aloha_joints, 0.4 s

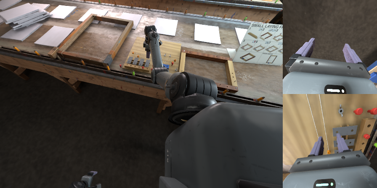R joints 14 41 73 63 -11 -107 -63, 197 -832 849, 0 0 -100, 6 100 0, 44. L joints 9 -2 -15 77 -7 -86 22, 463 128 618, 0 0 -100, 0 100 0, 94. Torso joints 372. Base. Head -83 60. Camera 168 -66 1488, 6 -49 -87, -99 -12 0
[0.149, -0.030, -0.258, 1.346, -0.117, -1.497, 0.377, 1.00, 0.252, 0.713, 1.274, 1.104, -0.198, -1.861, -1.094, 0.47, 0.372, 0.000, 0.000, 0.000, -1.451, 1.052]

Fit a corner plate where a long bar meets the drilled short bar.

[0.149, -0.031, -0.257, 1.345, -0.118, -1.497, 0.376, 1.00, 0.399, 0.721, 1.173, 1.011, -0.472, -1.841, -1.439, 0.47, 0.372, 0.000, 0.000, 0.000, -1.451, 1.052]
